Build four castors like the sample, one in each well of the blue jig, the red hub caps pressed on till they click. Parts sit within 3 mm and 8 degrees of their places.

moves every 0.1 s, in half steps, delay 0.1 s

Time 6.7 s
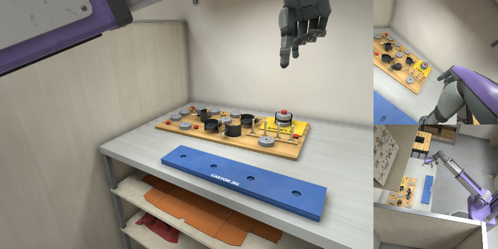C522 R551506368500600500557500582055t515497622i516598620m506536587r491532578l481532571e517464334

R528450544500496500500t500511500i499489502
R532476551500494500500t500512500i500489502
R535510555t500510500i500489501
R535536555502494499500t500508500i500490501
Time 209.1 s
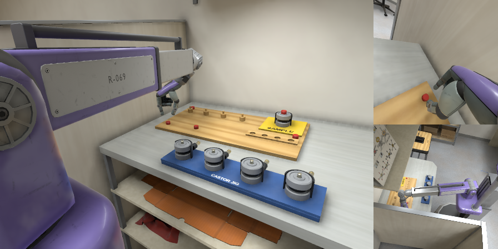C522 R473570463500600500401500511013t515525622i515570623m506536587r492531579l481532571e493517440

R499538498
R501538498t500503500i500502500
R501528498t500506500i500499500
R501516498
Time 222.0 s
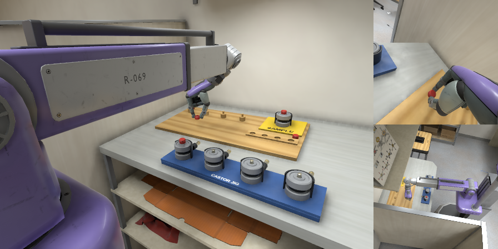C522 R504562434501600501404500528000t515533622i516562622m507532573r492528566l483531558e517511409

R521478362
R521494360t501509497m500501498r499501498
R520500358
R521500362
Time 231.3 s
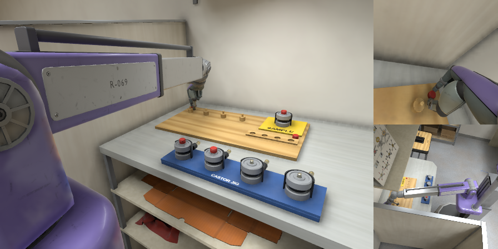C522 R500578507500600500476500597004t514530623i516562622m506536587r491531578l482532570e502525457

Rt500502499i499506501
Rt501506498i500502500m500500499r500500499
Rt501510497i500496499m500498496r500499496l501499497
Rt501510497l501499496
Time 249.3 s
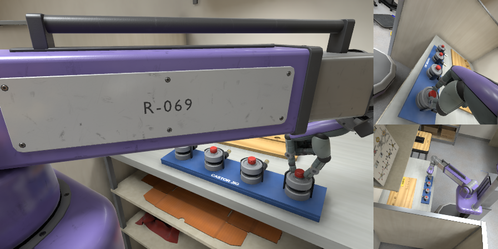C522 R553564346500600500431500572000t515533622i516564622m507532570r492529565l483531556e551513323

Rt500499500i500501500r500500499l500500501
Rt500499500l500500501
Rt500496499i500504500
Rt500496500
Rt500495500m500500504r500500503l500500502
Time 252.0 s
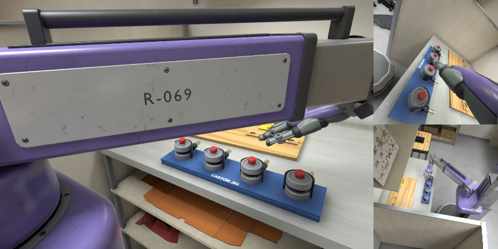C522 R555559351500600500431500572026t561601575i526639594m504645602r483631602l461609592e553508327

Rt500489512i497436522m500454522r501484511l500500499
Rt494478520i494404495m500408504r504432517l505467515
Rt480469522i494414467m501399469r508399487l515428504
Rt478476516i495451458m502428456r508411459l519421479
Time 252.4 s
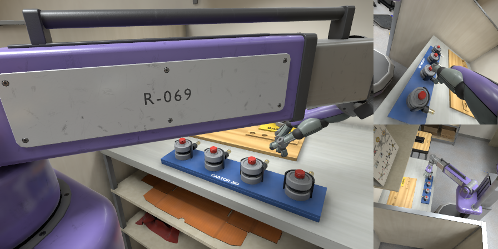C522 R555559351500600500431500572000t552583594i521547602m504558615r486574618l470584602e553508327

Rt482483508r506452453l511445466
Rt493492502i499497489m500494486r502488477l507479474
Rt498497500i500499496m500498492r500497491l506496486
Rt499498500m500499494r500499495l503499493
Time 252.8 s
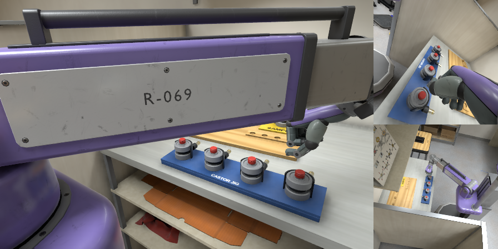C522 R555559351500600500431500572000t536567602i519532574m505530579r492527573l480530569e553508327

R500504500r500499497l502500497
R500512500r500500498l501500498
R499522498r500500499l501500499
R498528499
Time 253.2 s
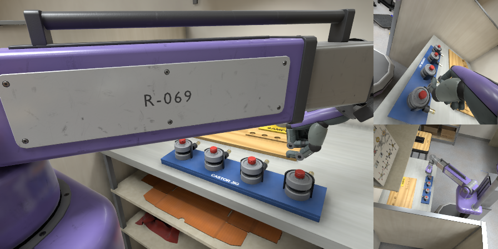C522 R555562351500600500431500572000t536565602i518532574m505529575r492526570l481529565e553510327

R498526501r500500499
R500518500
R500516500t499500499
R499514498
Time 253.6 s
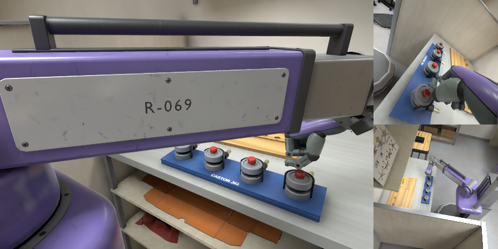C522 R555566351500600500431500572000t536565602i518532574m505529575r492526569l481529565e553514327

R501514498i500500501
R505512495t499499500
R505514497
R503518497t498498502
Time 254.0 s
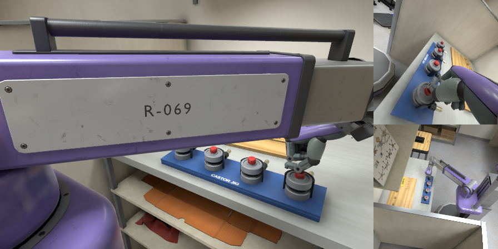C522 R556568350500600500431500572000t536568597i518532574m505529575r492526569l481529565e554516326

R504520499t498496504
R504520499t498494506
R502522499t498493508i500500501
R502522499t497491509
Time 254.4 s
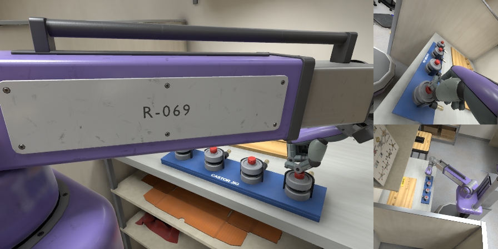C522 R556569350499600499431500572000t535570595i518532575m505529575r492526569l481529565e555517326

Rt497490510
Rt496489510i500501501
R502522501t496488511
Rt496487512
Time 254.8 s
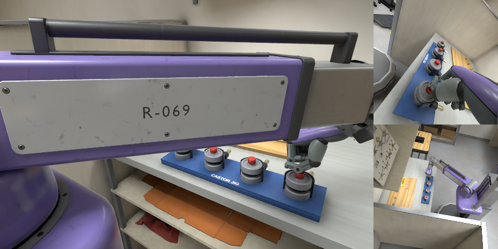C522 R556569350499600499431500572000t535570595i518533575m505529575r492526569l481529565e555517326

Rt496487512
R501516502t495486513
R499506502t495485513
R497496505t495485513
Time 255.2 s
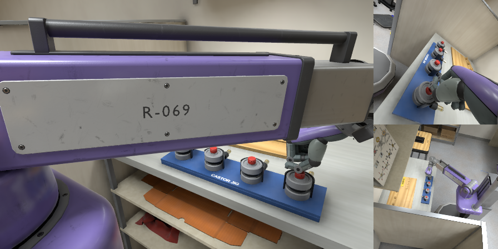C522 R555568350499600499431500572000t534567599i517533575m505529574r492526569l481529565e554516327

R497490505
R499486502
R500482500t497491506
R498480501t499494504
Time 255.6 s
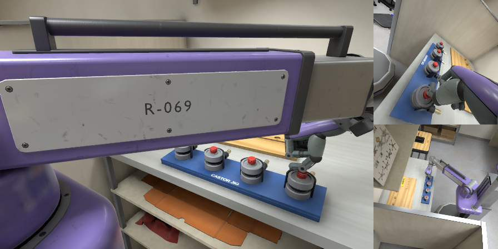C522 R555565351500600500431500572000t531555609i517533575m505529575r492526569l481529565e553514327

R496482501t503503496
R484488510500496500500t503507493
R465496524500492500500t503507492i500500501
R441502543500486500500t501505495
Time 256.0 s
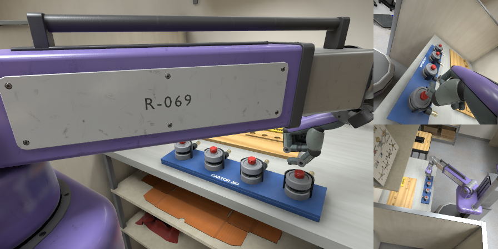C522 R553563352500600500429500571000t534558605i518533575m505529574r492526569l481529565e552512327

R422506556500482500500
R418510557501482502500t500503499
R430510548502486501500t500502499i501500501
R451510534502490501500
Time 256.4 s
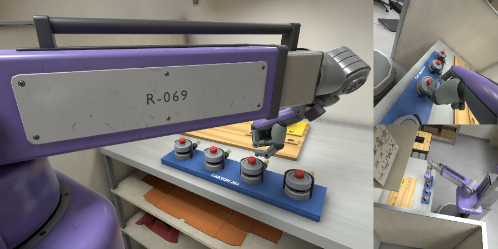C522 R537565364500600500421500562000t535561602i518533576m505529574r492526569l481529565e538513339

R472506520500494500500i500500501
R488506509500496500500i500500501
R497510503
R499514498
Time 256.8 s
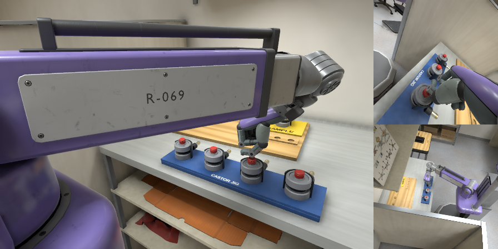C522 R533567367500600500419500559000t535562602i518533576m505529574r492526569l481529565e536514342

R503514495
R505514497
R506518498t500501500
R506520498t499502500
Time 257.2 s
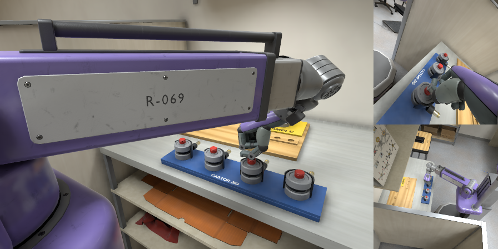C522 R534568367500600500419500559000t535565598i518533576m505529574r492526569l481529565e536516342

R504524499
R502524499t498500503
R502524499t498498505
Rt498497507
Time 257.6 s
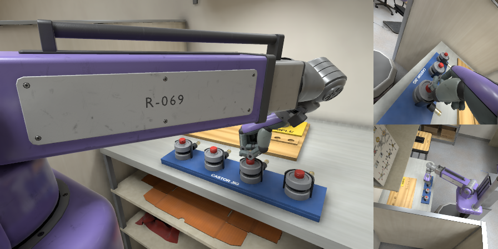C522 R534569366499600499419500559000t535570595i518534577m505529574r492526569l481529565e537516342

Rt498495508i500500501
Rt497494509
Rt497493509
Rt497492510i500500501
R501522502t496491510
R497512503t496490511
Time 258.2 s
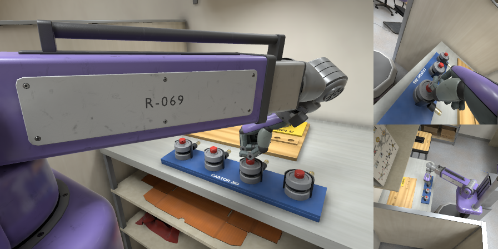C522 R534569366499600499419500559000t535570596i518534577m505529574r492526569l481529565e538516342

R495500503t496489511i499500501
R493492504t496489510
R495486503t497490509
R498482501
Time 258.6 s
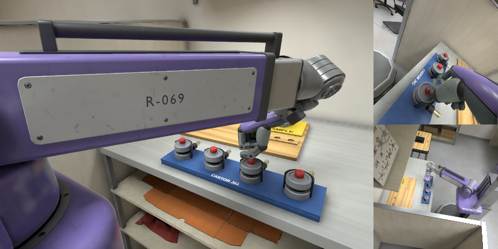C522 R533567367499600499419500559000t533564603i517534577m505529574r492526569l481529565e536515342

R500480500i501500500
R498482501t502502497
R493486504t503504495
R476492517500494500500t503504495
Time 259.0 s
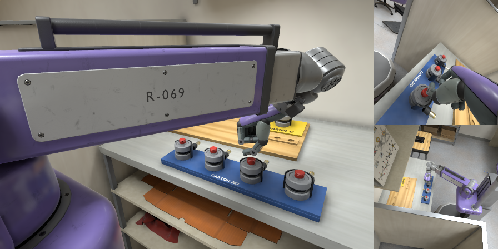C522 R533564367500600500419500559000t533558609i518534577m505529574r492526569l481529565e535512342

R452498531500490500500t501504495
R430506548500484500500t500504496i500500501
R418510557500482500500
R425510553501482502500t500502498
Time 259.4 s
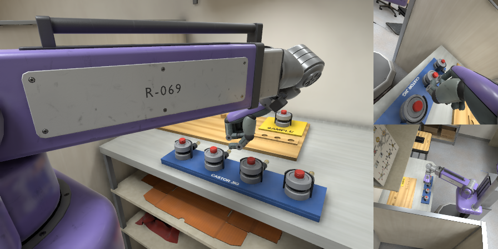C522 R522564375500600499415501552000t535563603i518534577m505529574r492526569l481529565e525512351

R439510541502486501500t500502498
R463506524502492501500
R481504513
R493508504
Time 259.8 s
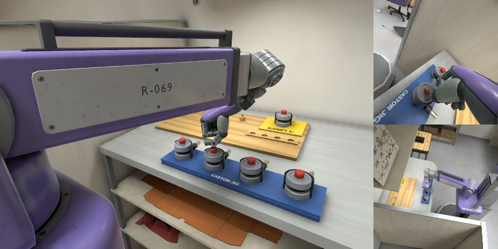C522 R512565382500600500410500545000t535564601i518534577m505529574r492526569l481529565e519513357

R498514501500498500500
R503516497
R505514497
R505514497t499500500
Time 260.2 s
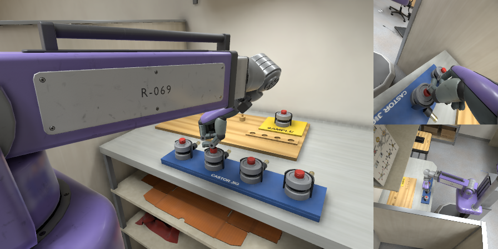C522 R511568382500600500410500544000t536566599i518534577m505529574r492526569l481529565e519515358

R506518498t499499501
R506520498t499497503
R504520501t498496505
R502522501t498495507
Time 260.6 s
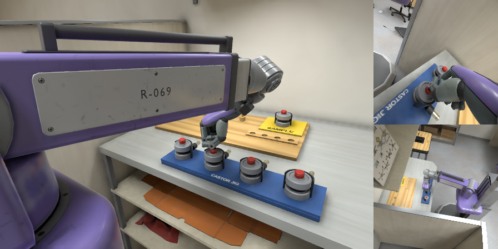C522 R512569382499600499410500544000t535569596i518534577m505529574r492526569l481529565e520516358

R502522501t498494508i501499501
Rt497493509
Rt497492510i500499501
Rt496491510
Rt496490511
Rt496489511i499500500
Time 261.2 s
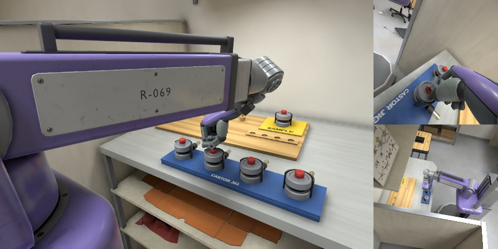C522 R512569382499600499410500544000t535570597i518534578m505529574r492526569l481529565e520516358

R501516502t495488511
R499506502t495488512
R497496503t495488511i501500500
R496488501
R496484501t497491507
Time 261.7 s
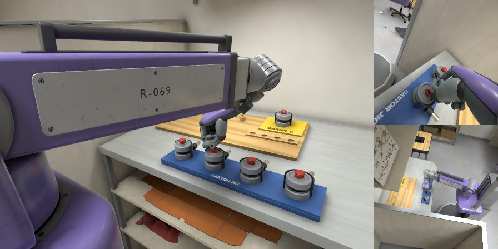C522 R511567383500600499410500544000t533563604i518534578m505529574r492526569l481529565e519515358

R498480499t498495504i500499499
R500480500t501500498
R500482500t503504494
R486490508500494500500t502507493
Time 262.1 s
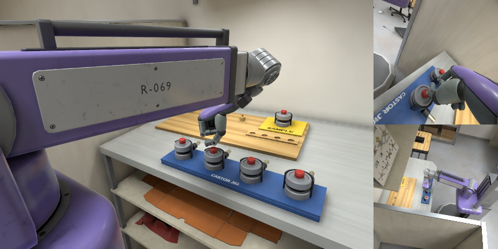C522 R511564383500600500410500544000t533558607i518533577m505529574r492526569l481529565e518512358

R463496522500484500500t501506494
R438502539500474500500t500502498
R419506553501464502500t500502498
R416510556501462502500
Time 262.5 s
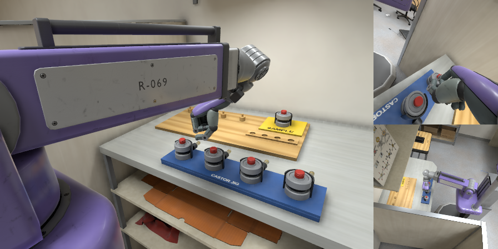C522 R502563388500600500405501532000t535563601i518533577m505529574r492526569l481529565e510512368

R428512548502468501500
R451510532502478501500
R472506518501488502500
R489506507500496500500
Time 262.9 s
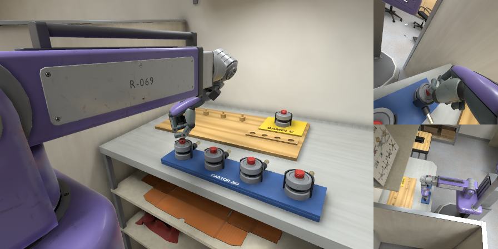C522 R489565397500600500401500512000t535564601i518533577m505529574r492526569l481529565e502513378

R496510501
R501514498
R506514498
R506512500
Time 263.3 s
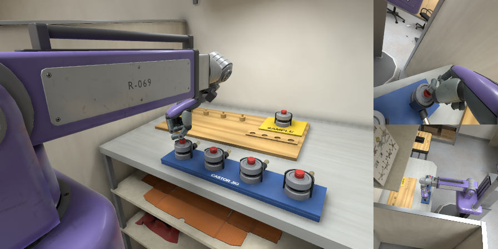C522 R488568398500600500401500511000t535565600i518533577m505529574r492526569l481529565e502515378

R506516500t499501500
R506518498
R504520501
R502522501t498497504
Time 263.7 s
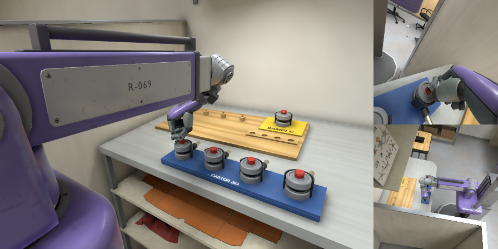C522 R489569398500600499401500511000t535569596i518533577m505529574r492526569l481529565e503516379

R502522501t498496506
Rt497495507i501500500
Rt497494508i500499500
Rt497492509
Rt496491510i500500501
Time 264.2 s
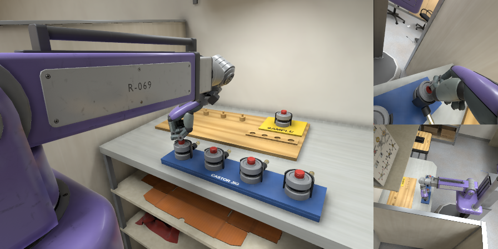C522 R489569398500600498401500511000t535571595i518533577m505529574r492526569l481529565e503516379

Rt496490511i500499500
R501520502t495490511
R498510501t495489512i500499500
R496500501t495488512
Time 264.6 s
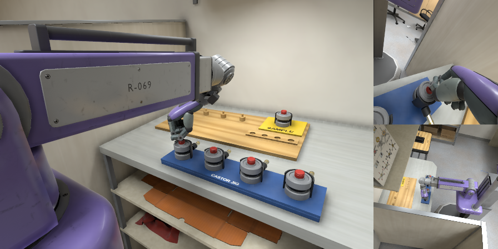C522 R489568398500600498401500511000t535569598i518533577m505529574r492526569l481529565e503516379

R496492501t495489511i499500500
R496484501t496489509
R498478499
R499474498t500496502
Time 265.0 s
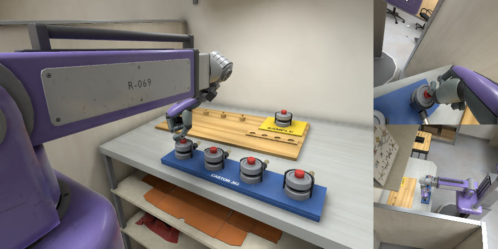C522 R488566398500600499401500511000t532558609i517533577m505529574r492526569l481529565e502513378

R502468501504498499500t503502497
R505460505505498497500t504504495
R509446510509500495500t503505494
R512432513511500493500t501504495
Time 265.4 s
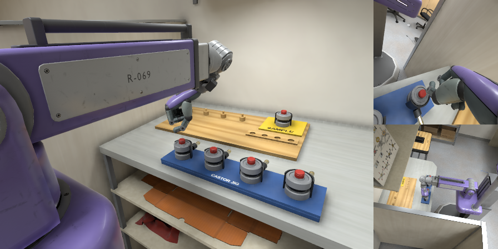C522 R489557399502600503401502510000t535560605i517533577m505529574r492526569l481529565e502506378

R515420517512500491500t500505496
R515414519512500491500
R515416517512500493500t500502499
R512426515512500493500t499502499
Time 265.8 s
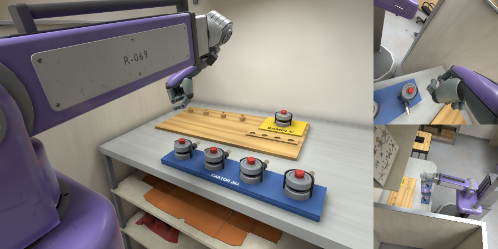C522 R492541403508599511401507511000t535564601i517533577m505529574r492526569l481529565e502492378

R509442512511500493500
R508458508507500494500
R505474505
R502488501
